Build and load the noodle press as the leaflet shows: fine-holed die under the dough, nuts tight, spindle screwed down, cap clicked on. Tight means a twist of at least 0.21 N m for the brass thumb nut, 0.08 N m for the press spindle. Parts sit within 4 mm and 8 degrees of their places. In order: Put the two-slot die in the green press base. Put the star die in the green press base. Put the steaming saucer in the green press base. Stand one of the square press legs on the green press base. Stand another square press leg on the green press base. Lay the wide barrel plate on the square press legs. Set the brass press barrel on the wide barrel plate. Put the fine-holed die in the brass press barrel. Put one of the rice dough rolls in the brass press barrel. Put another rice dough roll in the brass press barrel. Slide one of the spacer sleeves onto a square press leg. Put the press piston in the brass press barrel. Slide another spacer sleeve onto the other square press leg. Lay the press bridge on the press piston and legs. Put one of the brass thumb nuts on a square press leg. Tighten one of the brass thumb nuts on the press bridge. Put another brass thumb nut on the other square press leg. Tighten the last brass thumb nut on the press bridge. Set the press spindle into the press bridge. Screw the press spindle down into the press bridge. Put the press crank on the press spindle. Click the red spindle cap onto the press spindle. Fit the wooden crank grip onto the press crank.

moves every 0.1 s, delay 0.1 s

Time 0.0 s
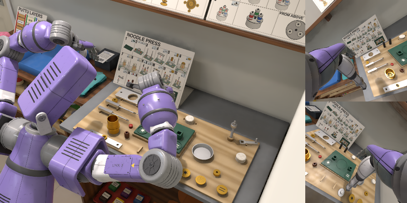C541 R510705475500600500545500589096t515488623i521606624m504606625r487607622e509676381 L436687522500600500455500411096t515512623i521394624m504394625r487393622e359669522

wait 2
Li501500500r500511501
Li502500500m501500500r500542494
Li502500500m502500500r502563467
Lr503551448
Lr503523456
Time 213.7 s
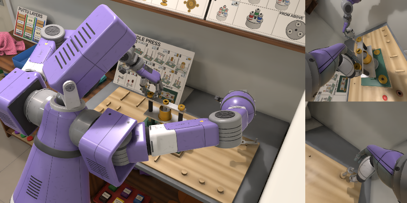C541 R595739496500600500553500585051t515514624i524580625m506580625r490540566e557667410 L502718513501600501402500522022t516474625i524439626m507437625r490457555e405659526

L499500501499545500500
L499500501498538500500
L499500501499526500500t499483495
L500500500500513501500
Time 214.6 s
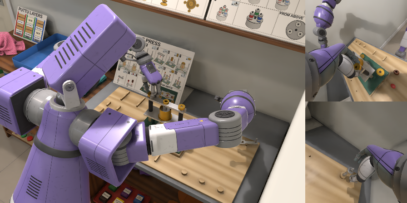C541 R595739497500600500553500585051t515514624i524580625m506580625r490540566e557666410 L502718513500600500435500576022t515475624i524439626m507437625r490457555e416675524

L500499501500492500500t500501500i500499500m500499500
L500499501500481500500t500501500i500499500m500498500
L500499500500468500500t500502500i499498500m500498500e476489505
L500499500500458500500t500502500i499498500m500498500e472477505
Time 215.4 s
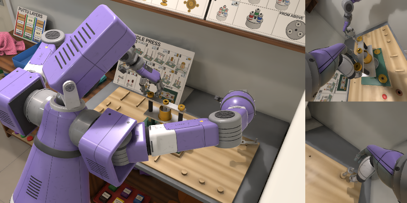C541 R594739496500600500553500585051t515514624i524580625m506580625r490540566e557667410 L502717513500600500400500506034t515478625i524429626m507430626r490458559e405665526

L500500500500454500500i500502500r500501505
L501500500500452500500r500501504e523488495
L501500500500447500500
L501499500500443500500e543491489
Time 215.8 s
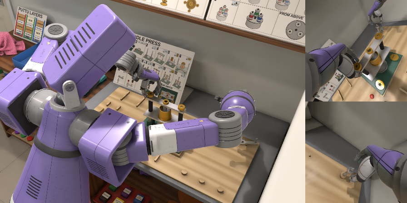C541 R595739497500600500553500585051t515514624i524580625m506580625r490540566e557667410 L502717513500600499418500442032t515477625i524430626m507430626r490459565e409658525

L501500500500442500500
L501500501500441501500e551499482
L500501500500441501500
L499501499500441502500e549500475
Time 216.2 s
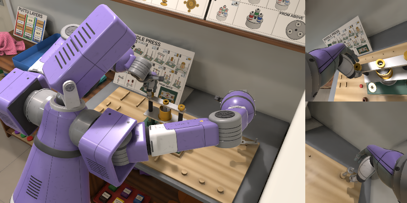C541 R595739496500600499553500585051t515514624i524580625m506580625r490540566e557667410 L502717514501600499487499401032t515477625i524430625m507430626r490459566e427656520

L499501499500442502500e544494472
L500499499500441501500e539507475
L500499499500441501500e533514477
L499502499499446501500e528507478
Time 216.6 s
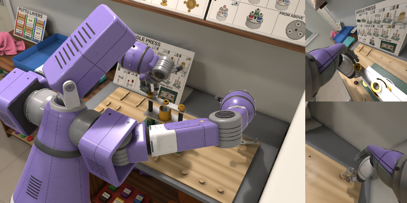C541 R595739496500600500553500585051t515514624i524580625m506580625r490540566e557666410 L502717513501600500566499425032t515477625i524430625m507430626r490459566e445656509

L500500499500458501500e520498480
L500500499500471500500e513497486
L500499500500487500500
hold
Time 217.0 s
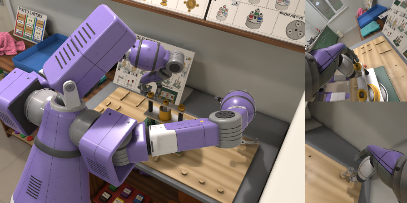C541 R595739496500600500553500585051t515514624i524580625m506580625r490540566e557667410 L502717513500600500595500470032t515477625i524430625m507430626r490459566e453658502

hold
hold
L500499499500499500500t500494500i500505500m499506500
hold
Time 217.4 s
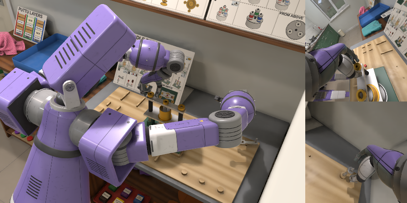C541 R595739497500600500553500585051t515514624i524580625m506580625r490540566e557667410 L502717513500600500596500471032t515477625i524430625m507430626r490459566e454658501

Lt500494500i500506500m500506500
L500501500500502500500t500499499i500506500m500501499
L500501500500510500500t500494498i500502499m500504498
L500501500500520500500t501487496i499504498m500506497r500500498e491501509
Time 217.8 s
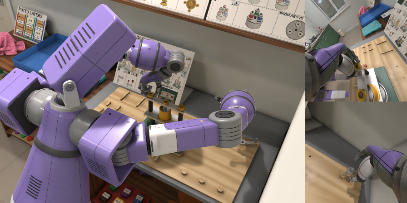C541 R595739497500600500553500585051t515514624i524580625m506580625r490540566e557667410 L502717513500600500595500469025t515475625i524435626m506434626r490459566e454658501

L500501500500534500500t501485497i499504498m500506498r500500497e483505517
L500500500500548500500t500487497i499505499
L500500500500555499500t500486497i499506499m500507498r500500497
L500500500500556499500t500484496i499507498m500508497r500500497
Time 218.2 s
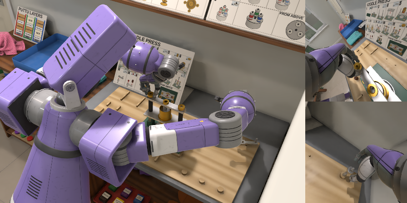C541 R595740496500600499553500585051t515514624i524580625m506580625r490540566e557667410 L502717513500600500565500424023t516473624i524435625m506434625r490459563e448658507

L500500500500555500500t500483495i499508498m499509497
L500500500500554500500r500500497e461489520
L500500500500555500500
L500500500500556500500r500499497
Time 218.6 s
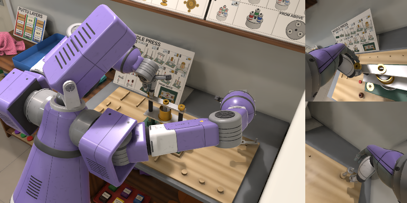C541 R595739496500600500553500585051t515514624i524580625m506580625r490540566e557667410 L502717513500600500491500400022t516472624i524435625m506435625r490459559e434653516

L500500500500556500500e453501517
L499500500499554500500
L499500500499553500500r500499499
L500500501499552499500e465509508
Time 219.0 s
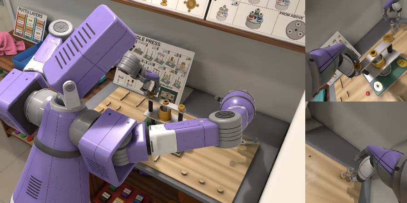C541 R595739496500600500553500585051t515514624i524580625m506580625r490540566e557667410 L502717513499600500422500437022t516472624i524435626m505434626r490458557e415653523

L500500501499547499500
L500500501499542499500
L501500501499541499500
L501500501500540500500e502528504
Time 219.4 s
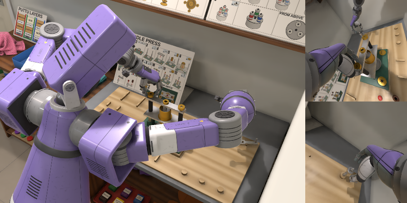C541 R595739496500600500553500585051t515514624i524580625m506580625r490540566e557667410 L502717513500600500400500498022t516472624i524435626m505434626r490458556e405657525

L501500500500541500500e510539503
L500500500499540500500
L500500500499535500500
L500500500500527500500t499484496m501508497r500499499
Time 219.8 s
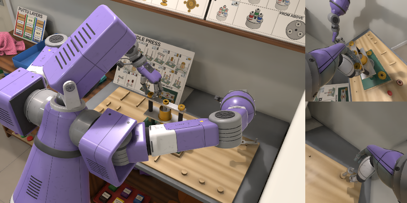C541 R595739497500600500553500585051t515514624i524580625m506580625r490540566e557667410 L502717513500600500415501552022t516472624i524435626m505435626r490458556e408670526

L500500499500514500500
hold
L501500500500501500500t499487497i499505498m500506498
Lt499488497
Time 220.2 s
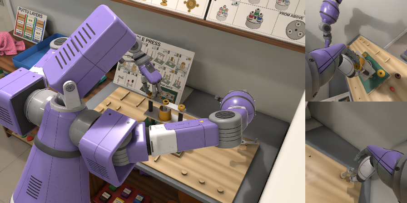C541 R595739497500600500553500585051t515514624i524580625m506580625r490540566e557667410 L502717513501600499426501567023t515473625i524436625m507435626r490457556e412673526

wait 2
Lt500492498i499503499m500503499
L500500500500499500500t500499500i500501500m500501500
L500500500500492500500t500501500i500499500m500499500
L500500500500481500500t500501500i500498500m500498500
L500500500500469501500t500501500i500497500m500498500
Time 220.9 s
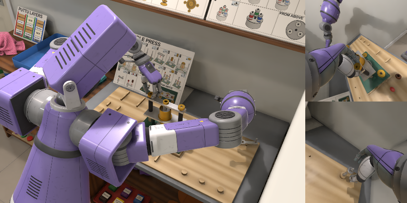C541 R595739496500600500553500585051t515514624i524580625m506580625r490540566e557667410 L502717513501600500423501564025t515475625i524435625m507434626r490457556e412673526

L500500500500460501500t500502500i500497500m500497500
L500500500500457500500t500503500m500497500
L500500499500457499500t500502500r500502504
L500500499499456499500t500500499i500499500r500501505
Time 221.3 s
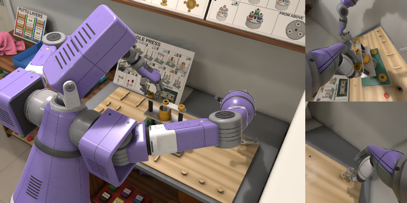C541 R595739497500600500553500585051t515514624i524580625m506580625r490540566e557667410 L502717513499600500402499518031t514477625i524432625m507431626r490457556e405666527

L500500500499454500500r500501505
L501500501500451500500m500500499r500501506
L501499500500449500500
L501500500500445500500r500501504
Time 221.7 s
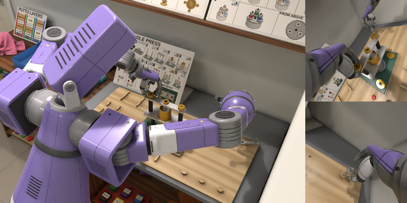C541 R595739496500600499553500585051t515514624i524580625m506580625r490540566e557667410 L502717513500600499411500454031t514477624i524431625m507430626r490459562e408661526

L501500501500444501500e547495487
L501500501500443501500
L500500500500444501500e548500481
L499502499500444502500e548493476
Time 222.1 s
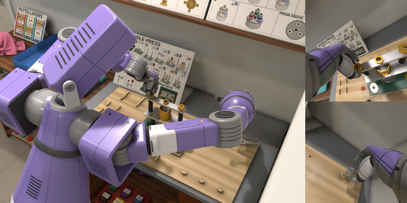C541 R595739497500600500553500585051t515514624i524580625m506580625r490540566e557666410 L502717513501600499470499404031t514477624i524431625m507430625r490460566e425660521

L499501499500443502500e546479470
L500499499500444501500e540485471
L500499500500444501500e532510478
L499501500499444501500e530514479
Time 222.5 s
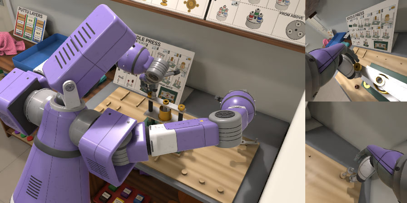C541 R595739496500600500553500585051t515514624i524580625m506580625r490540566e557666410 L502717513501600500548499412031t514477624i524431625m507430625r490460566e443655510

L499500500499451501500e524502479
L500499499500464501500e517495482
L500500499500478500500
hold
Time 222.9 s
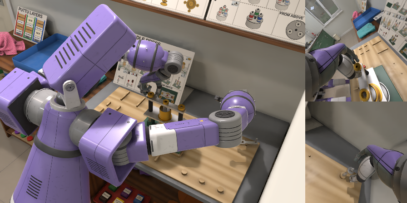C541 R595740497500600499553500585051t515514624i524580625m506580625r490540566e557667410 L502717513500600499593500464031t514477624i524431625m507430625r490460566e453658502

L500500500500498500500
L500500500
L500500500
hold
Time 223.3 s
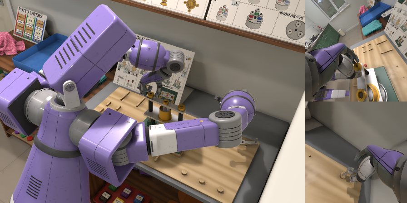C541 R595739497500600500553500585051t515514624i524580625m506580625r490540566e557667410 L502717513500600500596499471031t514477624i524431625m507430625r490460566e454658501

L500500500500501500500t501496500i500504500m500504500
hold
Li500504500m500504500
Lt500502500i500505500m500504500
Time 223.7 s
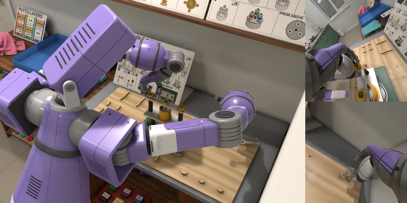C541 R595739496500600500553500585051t515514624i524580625m506580625r490540566e557667410 L502717513500600500596499471026t515475624i524434625m507433625r490460566e454658501

L499500501500506500500i499500500m500502500
L499500500500515500500t500495499i499502499e495498506
L500501500500530500500t501488498i499504498m499503498r500500497e487501513
L501501500500544500500t501483496i499507498m499506497e479502519
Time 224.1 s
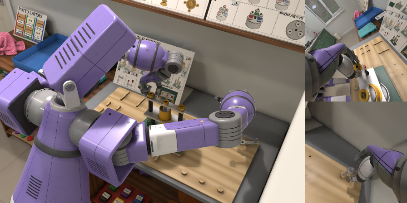C541 R595739497500600500553500585051t515514624i524580625m506580625r490540566e557667410 L502717513500600500590500457025t515475624i523435625m507435625r490460566e452658503

L500500500500553500500r500500497
L500500500500555499500i499507499m500506498r500500497
L500500500500556499500t500487497i499508498
L500500500500556500500r500500497e462486520
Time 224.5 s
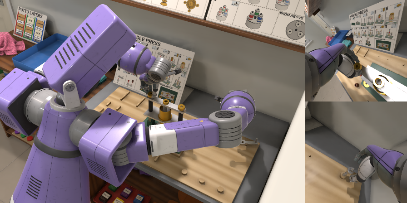C541 R595739496500600500553500585051t515514624i524580625m506580625r490540566e557667410 L502717513501600500535499407022t516473624i523435625m506435624r490459561e443656511

L500500500500554500500r500500497
L500500499500555500500
L500500500500555500500t499486496i499507498r500499498e453501518
L500500500500556500500
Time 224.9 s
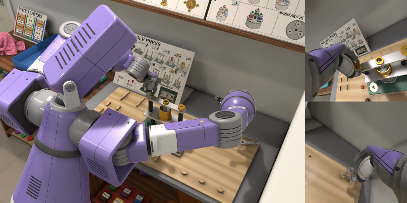C541 R595739496500600500553500585051t515514624i524580625m506580625r490540566e557667410 L502717513500600500458500409022t515473624i523436625m506435625r490459558e426653519

L500500500499554499500e458505511
L499500500499552499500r500499499
L499500500499549499500
L500500501499544499500
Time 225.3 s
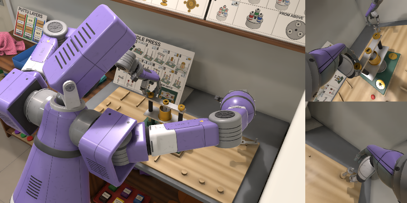C541 R595739497500600500553500585051t515514624i524580625m506580625r490540566e557667410 L502718513500600500406500465022t515472624i524436625m506435625r490458557e409654524

L501500501499540500500
L501500501500540500500
L501500500500541499500e506536503
L500500500500540499500e513540501
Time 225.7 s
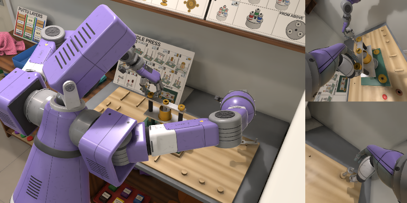C541 R595739496500600500553500585051t515514624i524580625m506580625r490540566e557667410 L502717513500600500403500523022t515472624i523436625m506435625r490458556e405661526

L500500500500536500500
L500500500500531500500
L500500500500518500500
L500500500500507500500
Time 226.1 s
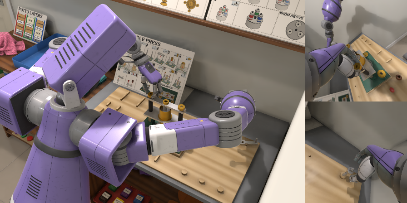C541 R595739497500600500553500585051t515514624i524580625m506580625r490540566e557666410 L502717513501600500424501565022t515473624i523436625m506435625r490458556e411673526

hold
hold
Lt500490498i499506499m500505499r500499499
L500500500500499501500t500497499i500502499m500502499r500499500
L500500500500492501500t500501500i500499500m500499500r500501500
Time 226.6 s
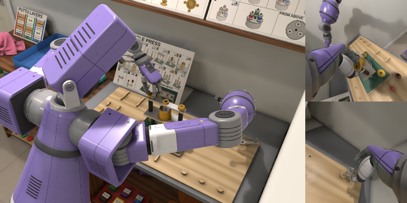C541 R595739497500600500553500585051t515514624i524580625m506580625r490540566e557666410 L502717513501600500426501567023t515473624i523436625m506435625r490457556e413673525

L500500500500482500500t500501500r500501501
L500500500500469500500t500501500i500498500m500498500
L500500500500461500500t500501500i500498500m500498500e480480503
L500500500500457500500
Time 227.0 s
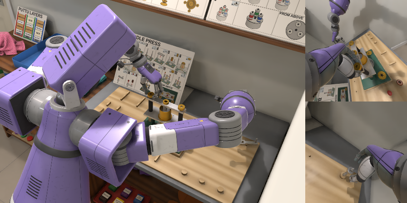C541 R595739497500600500553500585051t515514624i524580625m506580625r490540566e557666410 L502718513500600500408500540027t514475624i524434625m506433625r490458557e408671526

L500500500500457500500i500498500m500499500
L501499500500457499500m500499500r500501502e499489499
L500500500499454500500t501500500m500499500r500501504
L501500500499450500500i500499500m500499500r500501505
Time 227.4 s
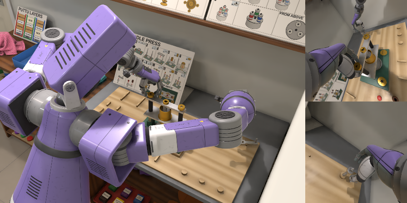C541 R595739496500600500553500585051t515514624i524580625m506580625r490540566e557667410 L502718513500600500402500479029t514476624i524431625m506432625r490458558e405663526

L501499500500447500500r500501506
L501499500501445500500t500501500r500501505e541493491
L501500500501444500500
L500501501500444501500e548497484
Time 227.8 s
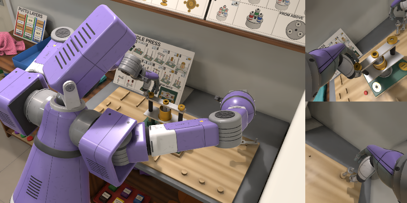C541 R595739496500600499553500585051t515514624i524580625m506580625r490540566e557667410 L502717513501600499443500418030t515476624i524431625m506431625r490460565e416661524

L500501500500443501500r500500501
L500500500500443502500e547491476
L499501499499444502500e545479471
L500499500500443501500e541486471
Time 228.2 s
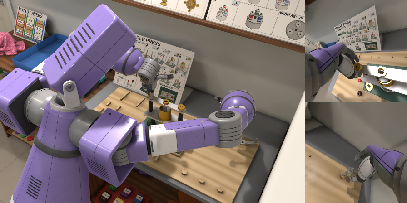C541 R595739497500600499553500585051t515514624i524580625m506580625r490540566e557667410 L502718513501600499520499402031t515477624i524431625m506431625r490460566e435660517

L500499499500444501500
L499500499499444501500e530514479
L499501500500452501500e523504480
L500500500500464500500e517496483
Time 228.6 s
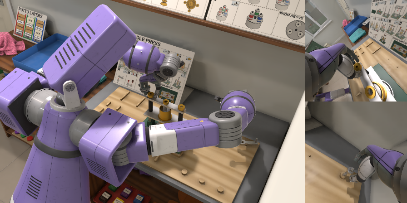C541 R595739497500600499553500585051t515514624i524580625m506580625r490540566e557667410 L502717513500600499584499446031t515477624i524431625m506431625r490460566e449659506

L500499499500478500500
L500499500500491500500
hold
hold
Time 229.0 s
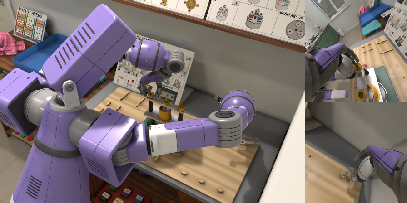C541 R595739496500600500553500585051t515514624i524580625m506580625r490540566e557666410 L502717513500600500596500471031t515477624i524431625m506431625r490460566e454658501

L500500500500500500500
Lt500496500i500504500m500504500
hold
L500500500500502500500t500496500i500504500m500504500
L500500500500509500500t500502500i500504500m500505500
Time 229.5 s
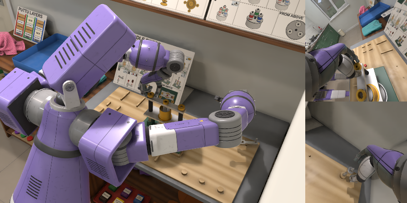C541 R595739497500600500553500585051t515514624i524580625m506580625r490540566e557666410 L502717513500600500596500471026t515474624i524434625m506434625r490460566e454659501

L500500500500519500500t500502500i500505500m501500500e492499508
L500501500500534500500t500497500i500501500m500501500e483503516
L501501500500547500500t501489498i499502499m500502499r500500498
L501499500500555499500t501483496i499505498m500506497r500500497
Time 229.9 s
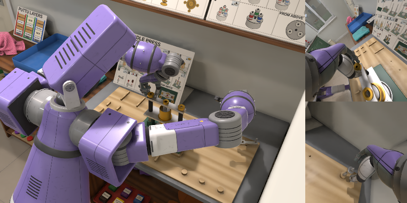C541 R595739496500600499553500585051t515514624i524580625m506580625r490540566e557667410 L502718513500600499579499439025t515475624i524436626m506435626r490460566e450659505

L500499499500555499500t501484496i499507498m500508497
L500499500500555500500t500485496i499508498m500509497r500500497
L500499500500556500500r500500497
L500500500500556500500m500508497e457492520
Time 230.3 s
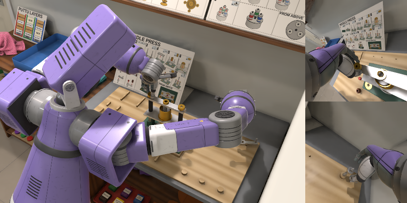C541 R595739496500600500553500585051t515514624i524580625m506580625r490540566e557667410 L502718513500600500511500401022t516473624i524436625m506435625r490460562e438654514

L499500499500555499500r500500497
L499499499500554499500e452500517
L500500500500554500500t499485496r500499497
L500500500500554500500e460505510
